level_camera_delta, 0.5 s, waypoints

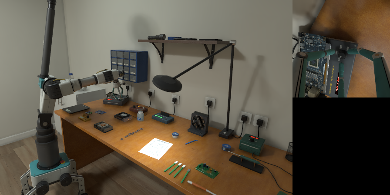R -269 590 1888, 15 95 27, -55 31 -78, 40, tips 0 -27 200, 23 13 200, -23 13 199. Base. Camera 1415, 1 29 96, 100 -2 0

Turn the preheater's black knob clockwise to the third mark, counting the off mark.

R500509501500500500498t500502500i498499500m501499500 B500500500
